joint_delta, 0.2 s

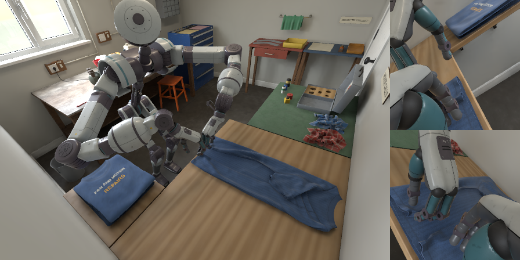R joints 71 60 -43 127 58 -70 25, 634 -207 96, 0 0 -100, 86 51 0, 40, tips 21 28 153, 30 88 155, 6 88 155. L joints 120 32 -104 104 101 -41 -25, 649 -75 55, 0 -1 -100, -3 100 -1, 20, tips 21 -38 153, 30 -78 154, 6 -78 154. Torso joints 396. Base. Camera 1102 -712 797, -51 58 -63, 79 61 -8

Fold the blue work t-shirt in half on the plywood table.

R500500500500500499500500t500500500i500500500m500500500 L519517485527461519579507t500503500i500497500m500498500 B500500500
